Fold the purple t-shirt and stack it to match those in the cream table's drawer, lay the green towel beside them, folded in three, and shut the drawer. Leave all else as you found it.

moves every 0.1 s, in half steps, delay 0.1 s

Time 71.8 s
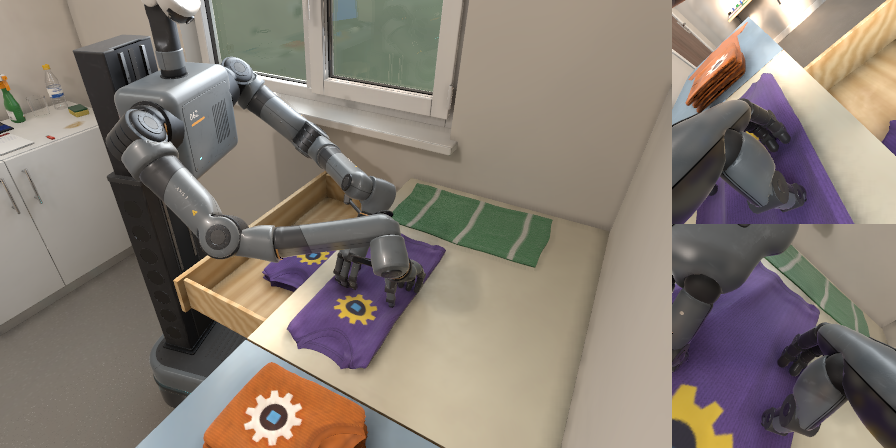C534 R536687452500600500553500585054t517511623i527581624m506582624r484582621e439637442 L507688470500600500553500585054t517489623i527419624m506419624r484418621e479637564

Lm500498501
Rm500501500 Li500499501
hold
Lm500497501
Rt500503500i500498499m500498500r500497500 Lt500499500i500502500m500502501r500503500
Rt500505500i500495499m500495500r500495500 Lt500496500i500505500m500505500r500505500
Lm500505500
R498510499t500505500i500495500m500495500r500495500 L502510501i500505500m500506500r500505500
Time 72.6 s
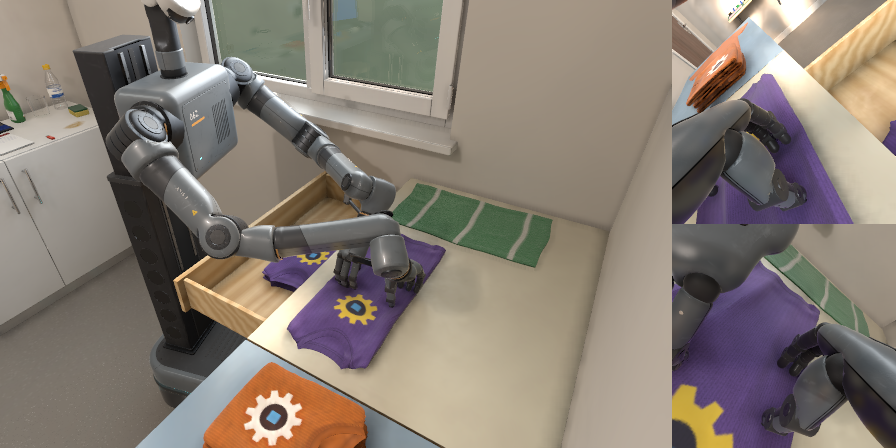C534 R536687452501600500553500585051t517512623i527580624m506580624r484580621e439637443 L507687470500600500553500585052t517488624i527420625m506420625r484420621e479637564

Rt500505500i500496500m500496500r500495500 Lt500496500i499506500m500505500r500505500
Ri500496500m500496500r500495500 Lt500495500i499506500m500505500r500505500
R501510498t500505500i500496500m500496500r500495500 L503510502i499507500m500505500r500505500
Ri500496500m500496500r500495500 Lt500495499i499507499m500505500r500505500
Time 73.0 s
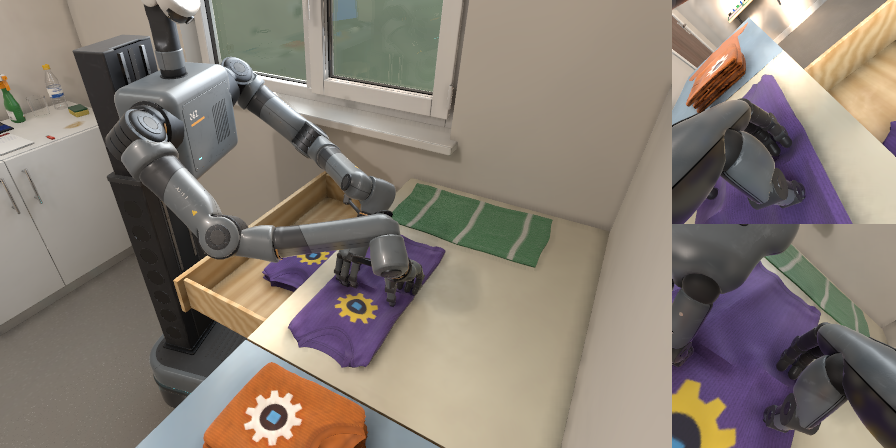C534 R536687452500600500553500585043t516515624i526575624m506575624r485574621e438637442 L507687470500600500553500585043t517485624i526426625m506426625r485426621e479637564

R500512500t500505500i500496500m500496500r500496500 Lt500494499i499507499m500505500r500505500
Rt500505500i500496500m500496500r500495500 Lt500494500i499507500m500505500r500505500
Ri500496500m500496500r500496500 Lt500495500m500505500r500505500
Rt501505500i500496500m500496500r500496500 Lt500495500i500505500m500505500r500505500
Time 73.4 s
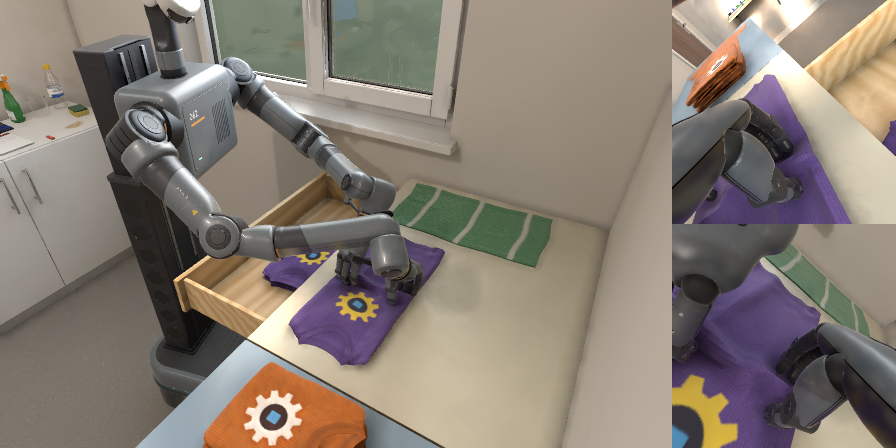C534 R536687452500600500553500585036t516518624i526571624m506571624r486568621e439637443 L507688470500600500553500585031t516479624i525433625m506432624r486432621e479637564

Rt501506500m500496501r500495500 Lt501494500i499507500m500505500r500505500
R500510500i500496501m500496501 Lt501494500i499507500m500505500r500505500
Rt500506500m500496501r500495500 Lt500494500i499506500m500505500r500505500
R499512497t500506500i500495500m500495500r500495500 Lt500494499i499507499m500505500r500505500
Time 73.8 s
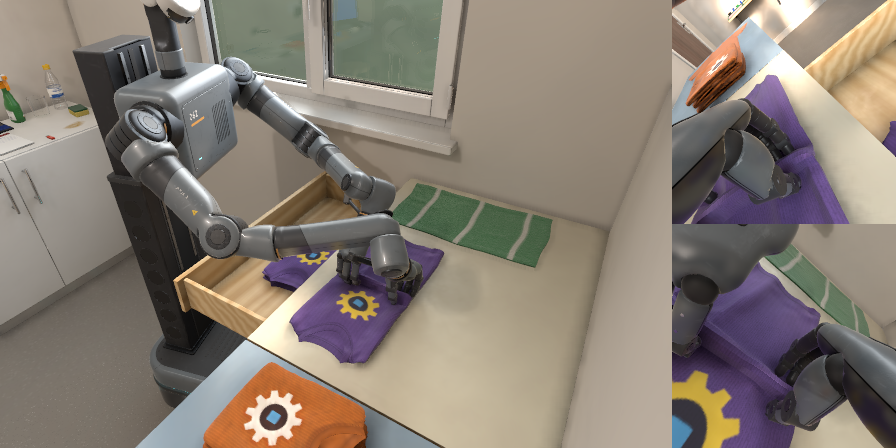C534 R536687452500600500553500585028t517522624i525567625m506566625r486563621e439637443 L507687470500600500553500585020t517475624i525439625m506438624r486438621e479637564

Rt500506500i499493500m500494500r500495500 Lt500493499i499507499m500505500r500505500
R498510496t500506500i499493500m500494500r500495500 L502510501i499507499m500505500r500505500
Rt500507500i499494500m500494500r500495500 Lt500494500i499506500m500505500r500506500
R499512497t500507499i499492499m500494499r500495500 Lt501499500i499506499m500505500r501506500
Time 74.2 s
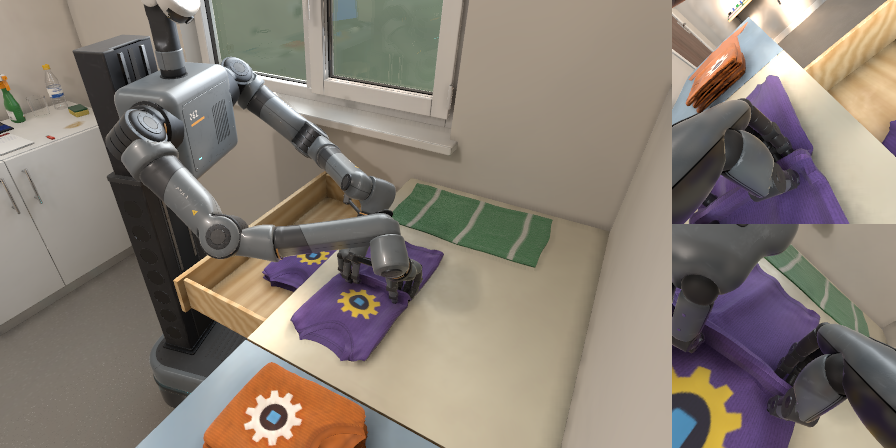C534 R536687452501600500553500585017t516527624i525561625m506560625r487557621e439637443 L507687470500600500553500585010t516471624i524445625m506443625r487444621e479637564

Rt500508499i499492499m500494499r500495500 Li500502499m500506500r501506500
Rt500503499i499492499m500494499r500495500 Li500500499m500506499
Ri499493499m500495500r500495500 Li500497500m500506499
Ri499493498m500495500 Lt501487497i499507497m500502498
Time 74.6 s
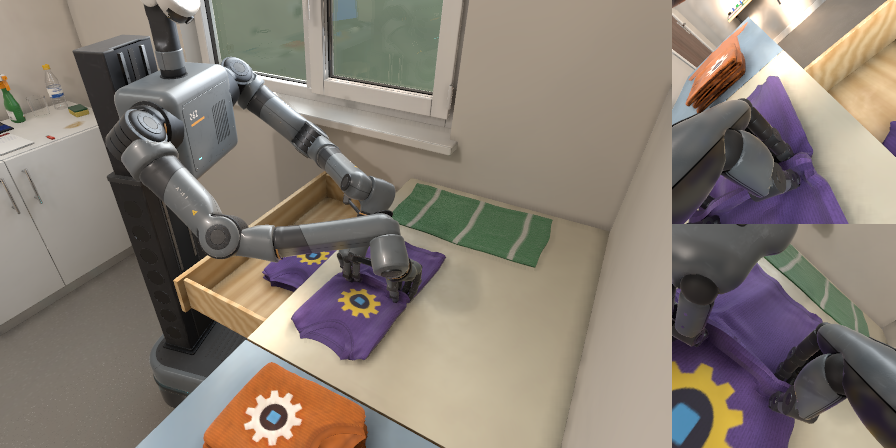C534 R536687452501600500553500585008t516530624i524554626m506554625r487551621e439637442 L507687470500600500553500585007t516473624i524450625m506448625r487451621e479637564

Rm500495500 Lt503472491i499515493m500506496
R499510497t501510498i499494498m500498499 L503510502t505460483i498521489m500509494
Rt503525492i499487495m500494496 Lt506458480i498522488m500510495
Rt505538484i498479490m500490494
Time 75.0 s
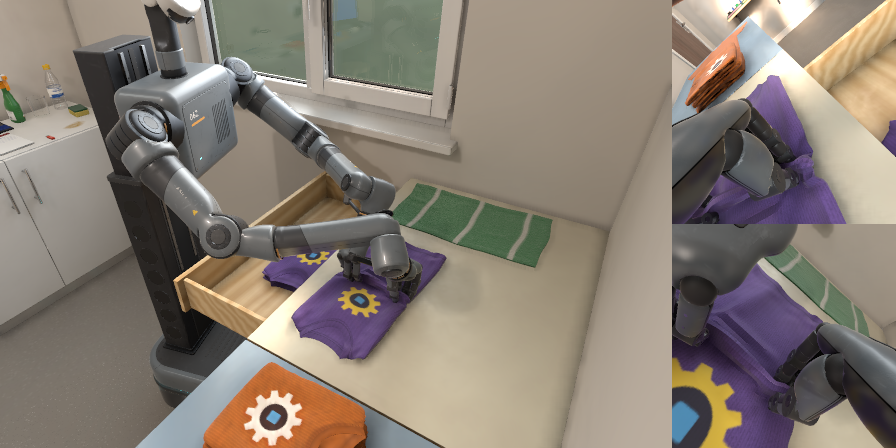C534 R536687452501600500553500585006t516529624i524551625m506551625r487548621e439637443 L507688470500600500553500585002t516470624i523453624m506450623r487452621e479637564

Rt506541480i498476488m500488493 Lt506460480
Rt506541480i498476488 L502510501t506459480m500511494
R499512497m500487493
Rt506541479i498476487m500486493
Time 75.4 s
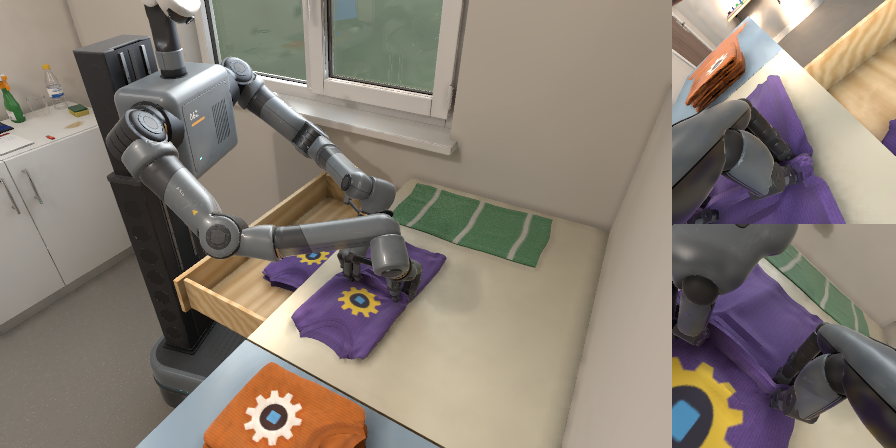C534 R536687452500600500553500585002t516532624i524549624m506552625r487548621e439637443 L507688470500600500553500585001t516468623i524451624m506450624r487452621e479637564

Rt506542479
hold
hold
R499510497
hold
hold
R499512497
hold
hold
hold
R499510497
hold
hold
R499512497
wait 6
R499508497 L501508498
R498500499 L501500498
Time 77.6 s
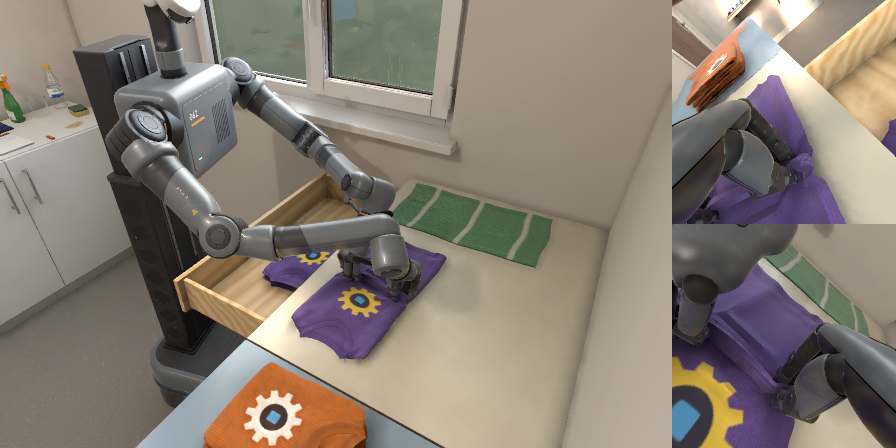C534 R536687452501600500553500585002t516532624i524550625m506552625r487548621e439637443 L507688470500600500553500585001t516468623i524451624m506450624r487452621e479637564

R500490500 L499488497
R502476501 L498474496
R502460504 L496460495
R502454504 L498456496
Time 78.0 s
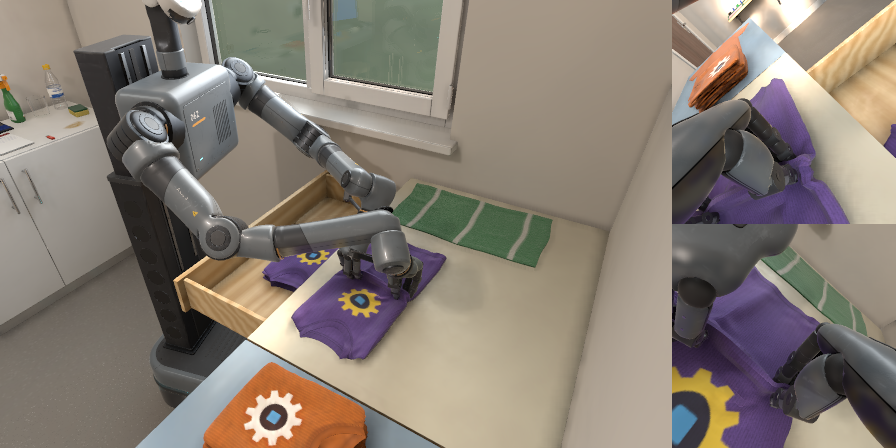C534 R536683452500600500553500585002t516532624i524550625m506552625r487548621e438637442 L507684469500600500553500585001t516468623i524451625m506450624r487452621e479636565

R502456504 L499458497
R502458501 L498458499
R501456498 L498456499
R500456500 L500456500
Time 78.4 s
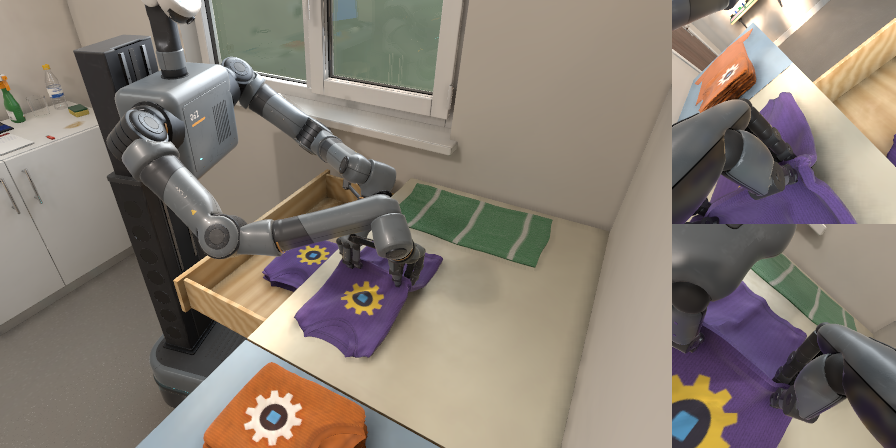C534 R537674453500600500553500585002t516532624i524550625m506552625r487548621e439635441 L506674469500600500553500585001t516468623i524451625m506450624r487452621e481634565

R499458502 L500458500
R500458500 L500458500
R501458498 L500458500
R500458500 L500458500
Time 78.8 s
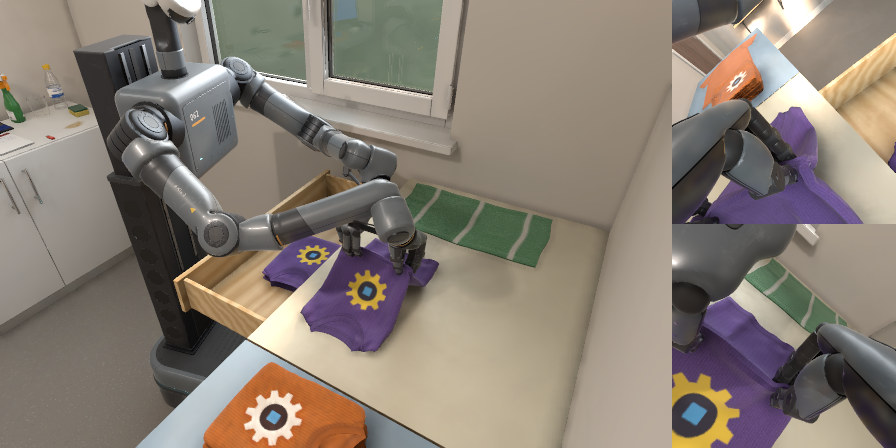C534 R537664453500600500553500585002t516532624i524550625m506552625r487548621e440633439 L507665469500600500553500585001t516468623i524451625m506450624r487452621e483631565

R499456502 L500458500
R502456501 L500456500
R502458501 L500456500
R500458500 L500458500
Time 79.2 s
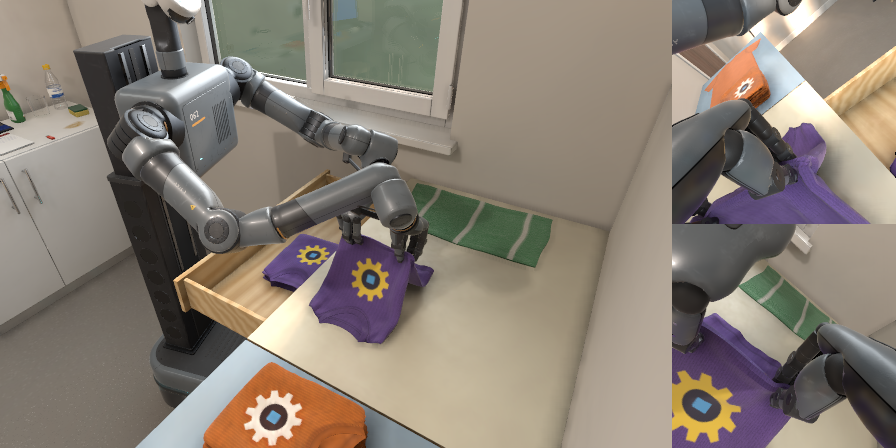C534 R537655453500600500553500585002t516532624i524549625m506552625r487548621e441630438 L507655469500600500553500585001t516468623i524451625m506450624r487452621e484628564

R500458500 L500458500
R500456500 L499458502
R500456500 L500456500
R500458500 L500458500
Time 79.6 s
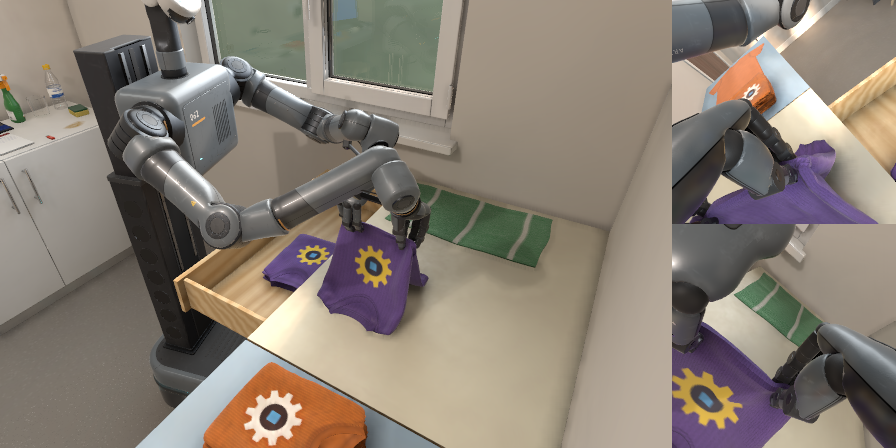C534 R537646453500600500553500585002t516532624i524549625m506552625r487548621e443626437 L507646469500600500553500585001t516468623i524451625m506450624r487452621e486624564

R500458500 L498458499
R500458500 L498456499
R500456500 L499458502
R500460500 L500462500
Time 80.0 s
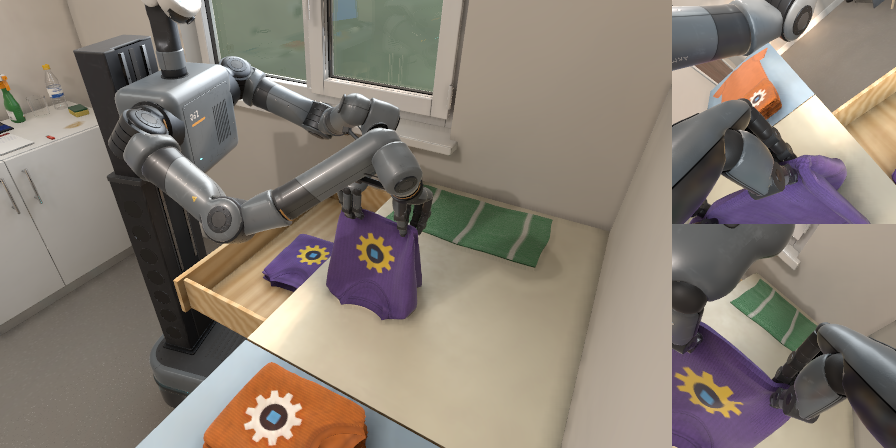C534 R537636453500600500553500585002t516532624i524549625m506552625r487548621e445622437 L507637468500600500553500585001t516468623i524451625m506450624r487452621e488620562

R500466500 L500468500
R500476500 L500474500
R500484500 L500482500
R500490500
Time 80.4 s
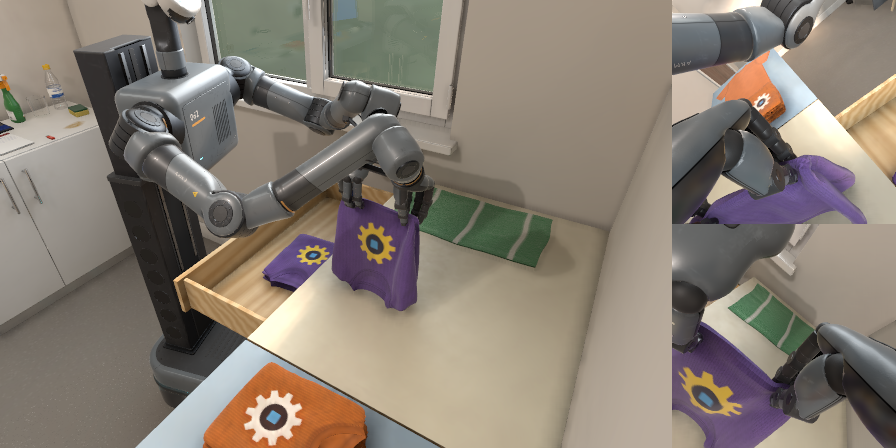C534 R537630453500600500553500585002t516532624i524549625m506552625r487548621e446619437 L507630468500600500553500585001t516468623i524451625m506450624r487452621e489616561

hold
hold
hold
hold
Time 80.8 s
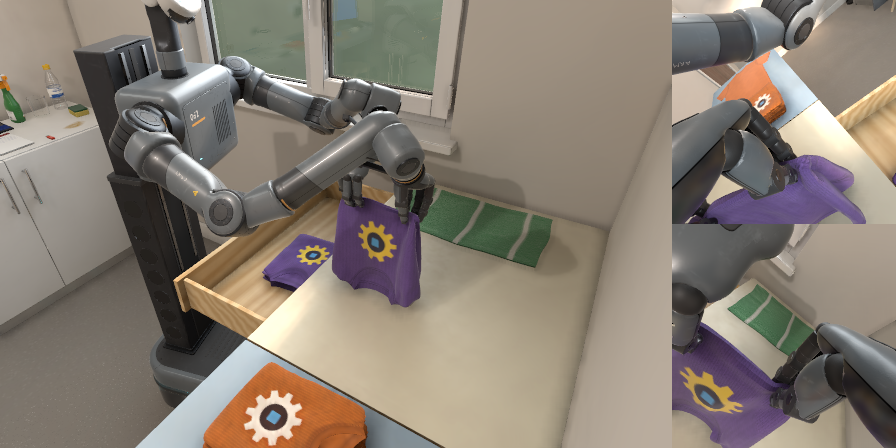C534 R537629453500600500553500585002t516532624i524549625m506552625r487548621e447618437 L507630468500600500553500585001t516468623i524451625m506450624r487452621e489616561

L499498502
R499500502
Lm500512494
L500500500
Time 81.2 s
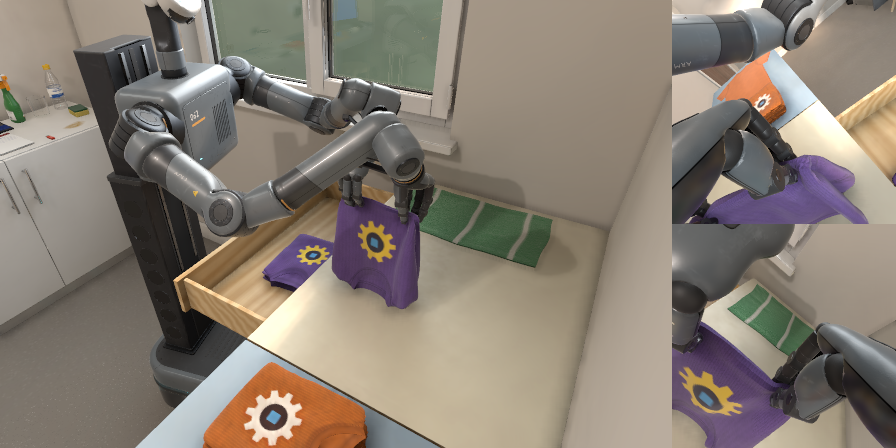C534 R537629453500600500553500585002t516532624i524549625m506552625r487548621e447618436 L507630469500600500553500585001t516468623i524451625m506450624r487452621e489616561

hold
hold
hold
hold
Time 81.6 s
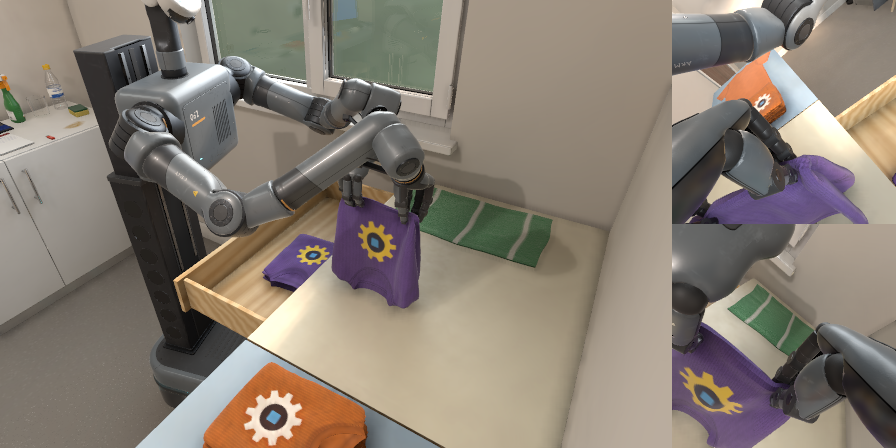C534 R537629453500600500553500585002t516532624i524549625m506552625r487548621e447618437 L507630469500600500553500585001t516468623i524451625m506450624r487452621e489616561

hold
hold
hold
hold
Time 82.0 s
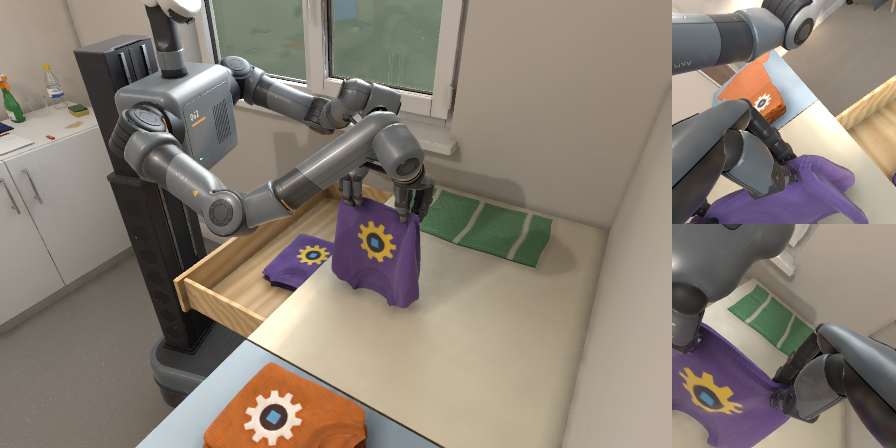C534 R537629453500600500553500585002t516532624i524549625m506552625r487548621e447618437 L507630468500600500553500585001t516468623i524451625m506450624r487452621e489616561

hold
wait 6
B493500500
B479500500
B464500500
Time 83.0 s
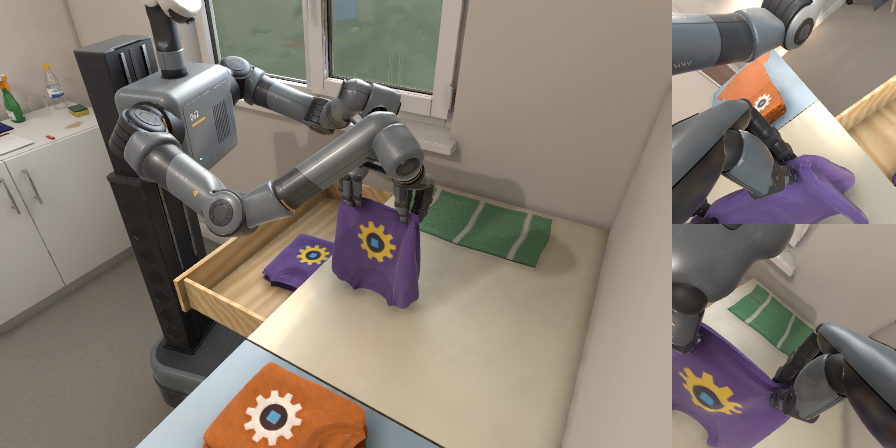C534 R536630453500600500553500585002t516532624i524549625m506552625r487548621e446618437 L506630469499600500553500585001t516468623i524451625m506450624r487452621e488616561

B454500500
B451500500
B456500500
B469500500
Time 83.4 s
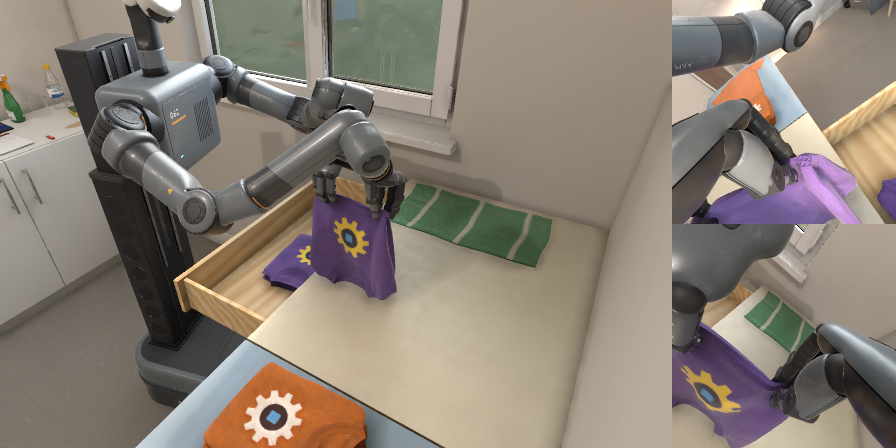C534 R519629458500600500553500585002t516532624i524549625m506552625r487548621e428619442 L489630474500600500553500585001t516468623i524451625m506450624r487452621e471616567

B486500500
hold
hold
hold
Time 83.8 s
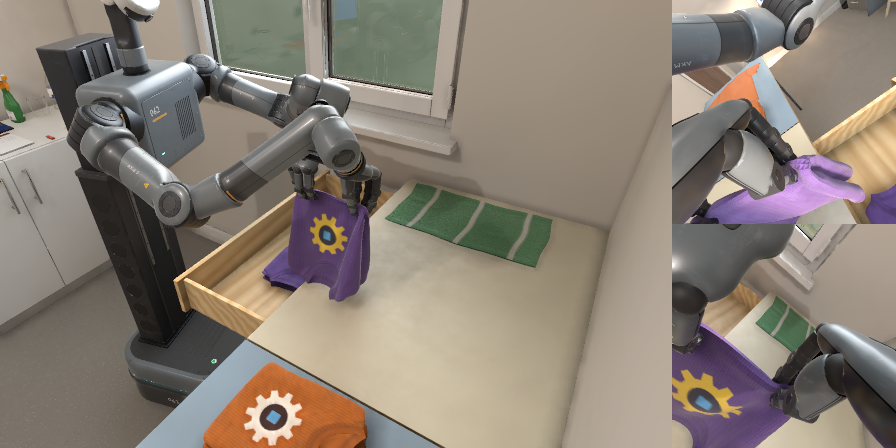C534 R511629460500600500553500585002t516532624i524549625m506552625r487548621e420618444 L481630476500600500553500585001t516468623i524451625m506450624r487452621e462616569

hold
hold
hold
hold
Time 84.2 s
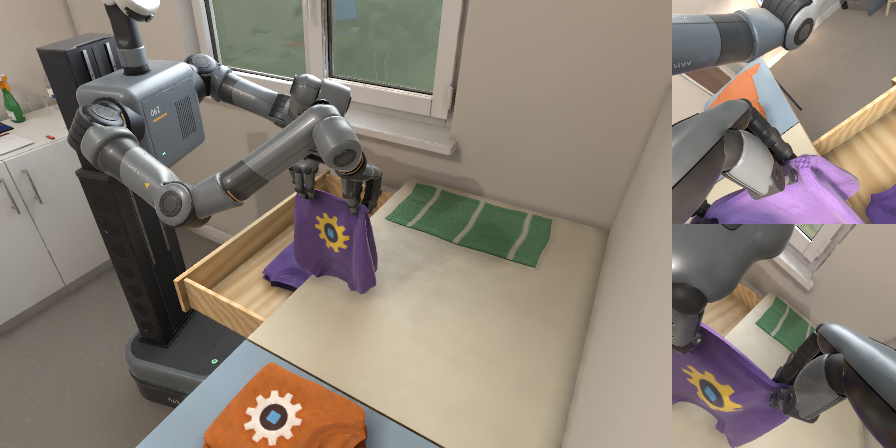C534 R510629461500600500553500585002t516532624i524549625m506552625r487548621e421618444 L480629477500600500553500585001t516468623i524451625m506450624r487452621e463616569

hold
hold
hold
R497500501 L497500501
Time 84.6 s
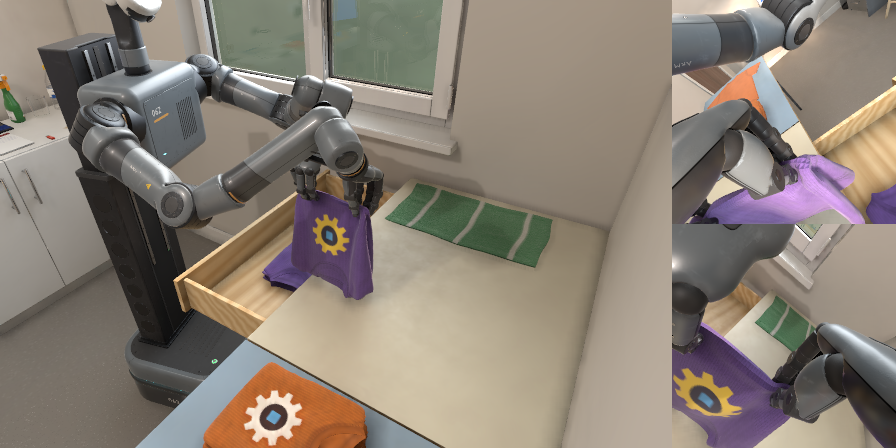C534 R511629461500600500553500585002t516532624i524549625m506552625r487548621e421618444 L481630476500600500553500585001t516468623i524451625m506450624r487452621e463616569

R491502504 L491500504
R477500509 L477500509
R463498514500498500500 L461500513500498500500
R453498518 L452500517
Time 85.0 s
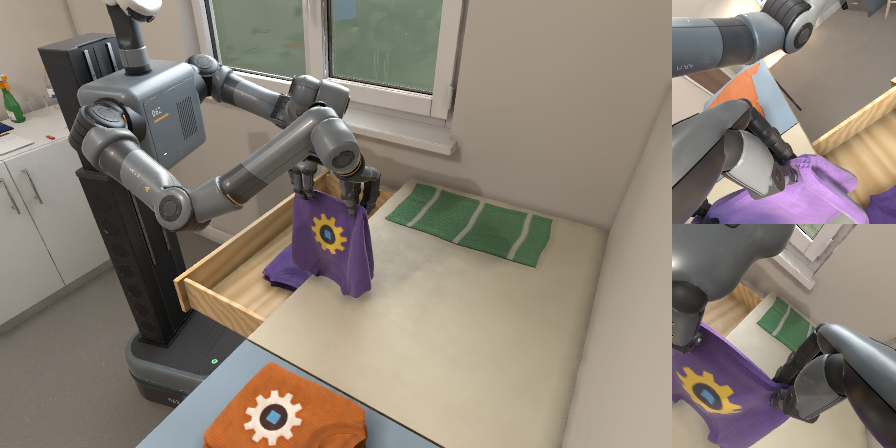C534 R509629461500600500553500585002t516532624i524549625m506552625r487548621e419621443 L478630477500600500553500585001t516468623i524451625m506450624r487452621e463617570

R449498520500498500500 L449500517
R452500519 L452500517500498500500
R452500519500498500500e469522482 L452500517
R452500519499496502500e465510473 L450500518
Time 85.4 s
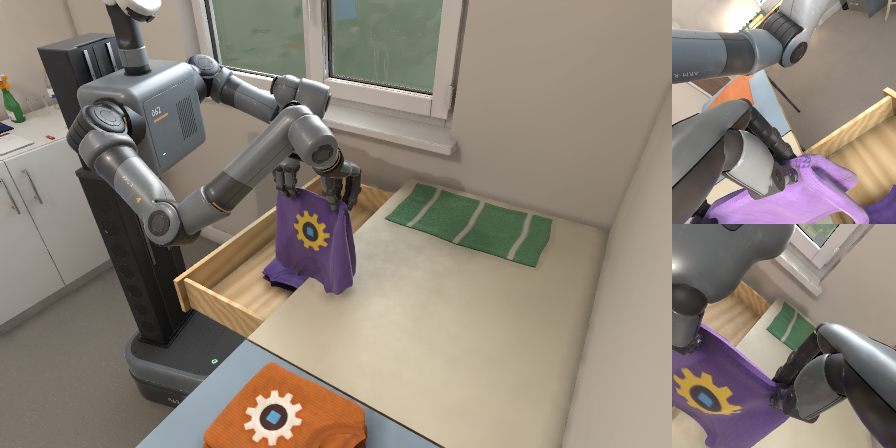C534 R498629465501600500552500585002t516532624i524549625m506552625r487548621e412628441 L468630481500600500552500586001t516468623i524451625m506450624r487452621e462623575

R451500521e467510477 L449500517
R452500519502498501500e469516485 L450500516502498501500
R452498519502498501500e467512481 L452500517
R452498519e464502475 L452500517500498500500
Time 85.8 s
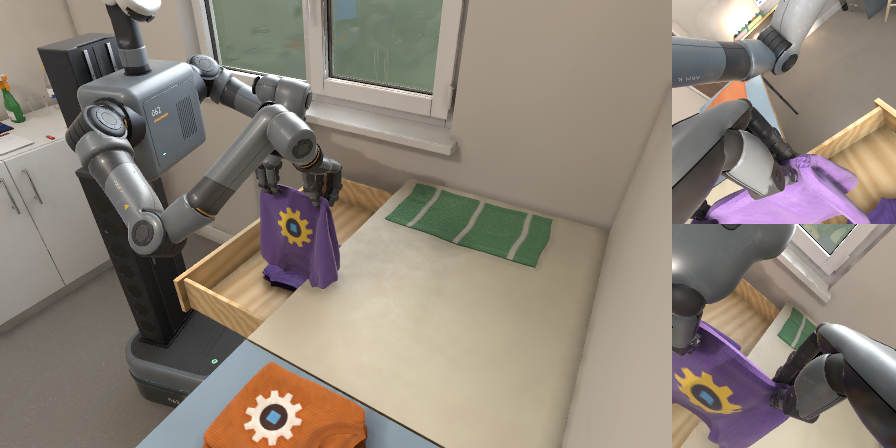C534 R487629470501600499551500586002t516532624i524549625m506552625r487548621e405631436 L457630484500600500551500586001t516468623i524451625m506450624r487452621e460627579

R452500519502498501500e466504479 L450500518
R450500518 L450500518
R449500520500498500500 L452500517500498500500
R452500519499496502500 L452502517
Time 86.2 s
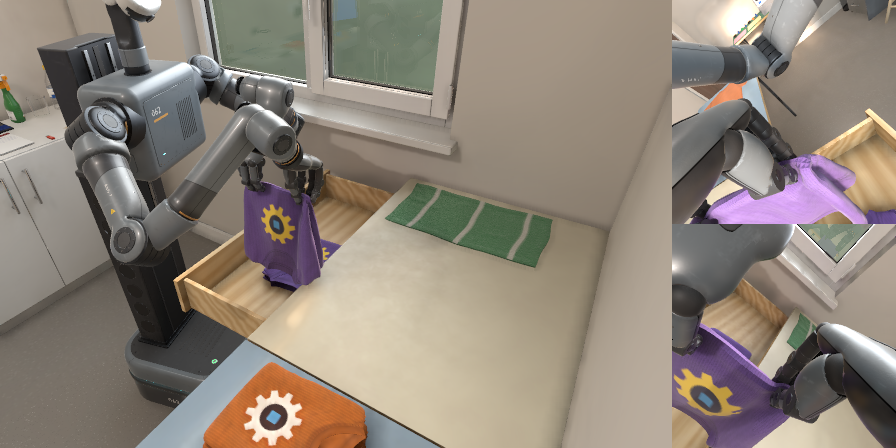C534 R477629474500600500550500587002t516532624i524549625m506552625r487548621e397633432 L446630488500600500550500587001t516468623i524451625m506450624r487452621e459630582

R455502519 L452504517
R459508516 L455506514502498501500
R465516514500498500500 L462514511
R470524510 L470526510
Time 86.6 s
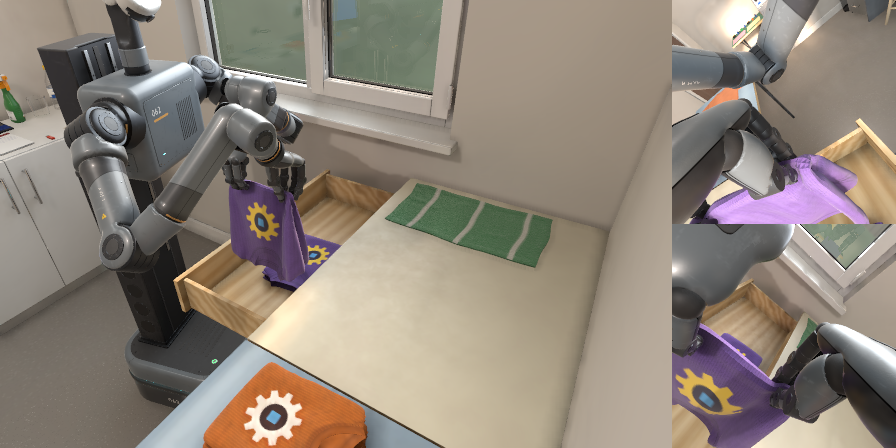C534 R467630478500600500549500587002t516532624i524549625m506552625r487548621e391636431 L436631491500600500548500588001t516468623i524451625m506450624r487452621e457633584

R480534506 L480536506
R486544503 L485544502
R492548502 L493548500
R497550498 L496550500
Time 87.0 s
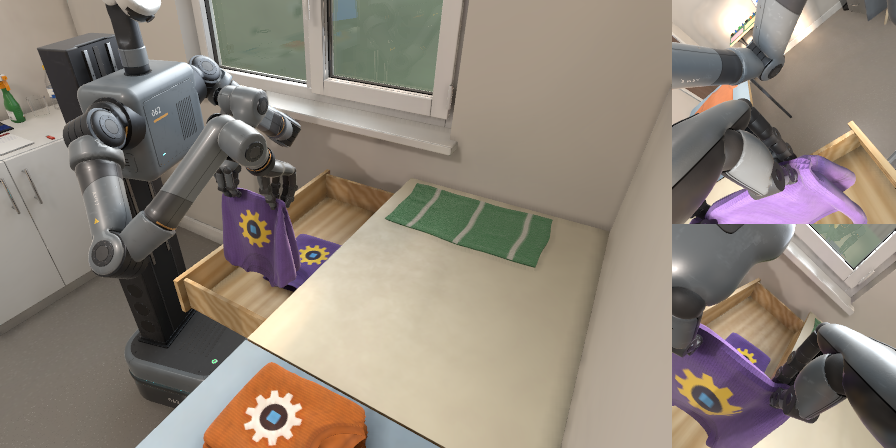C534 R462637479500600500548500588002t516532624i524549625m506552625r487548621e384640431 L430638493500600500548500588001t515468623i524451625m506450624r487452621e455637587

R500552496 L501552498
R503550495 L505550496
R508546495 L508544495
R508538495 L508538495
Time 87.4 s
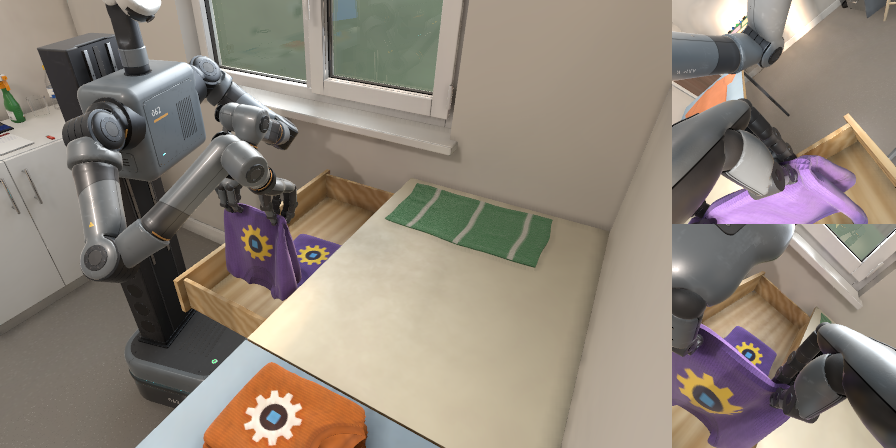C534 R462648478500600500548500588002t516532624i524549625m506552625r487548621e379644432 L431649492500600501548500588001t515468623i524451625m506450624r487452621e452641591

R505528496 L506528494
R504520498 L504520498
R503510499 L501510498
hold
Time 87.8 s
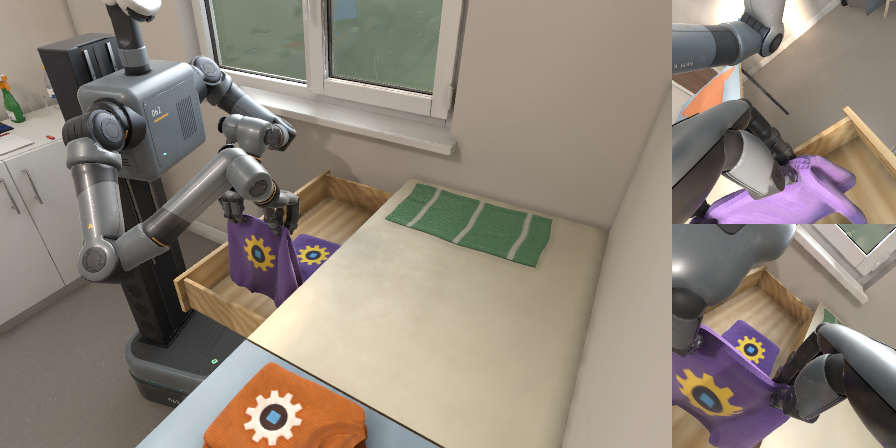C534 R463655477500600500548500588002t516532624i524549625m506552625r487548621e377645433 L432656491500600501548500588001t515468623i524451625m506450624r487452621e450643592

hold
hold
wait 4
R504506500 L503506502498500499500
R509516501499500502500 L509514501497500501500
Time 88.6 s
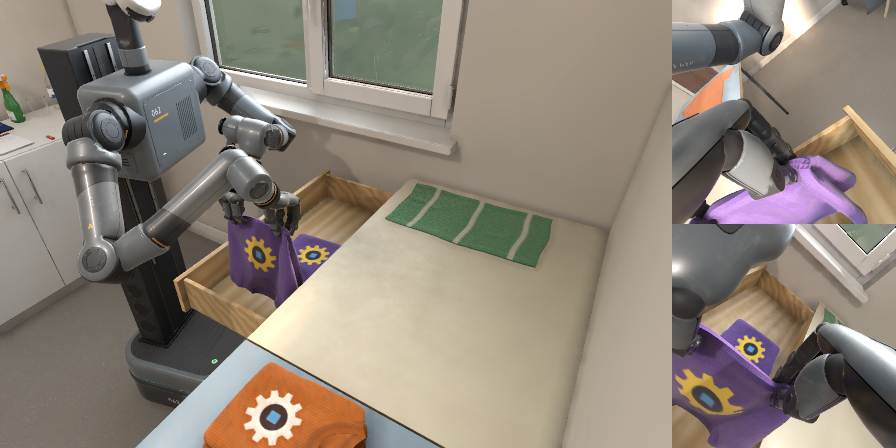C534 R463656477500600500548500588002t516532624i524549625m506552625r487548621e377645433 L432656491500600500548500588001t515468623i524451625m506450624r487452621e450643592

R513524501e508508510 L515524502
R517528504497500501500 L518528505497500501500
R517530506496500502500 L518530509496500502500
R518528509496500502500 L517528511496500502500e483514523
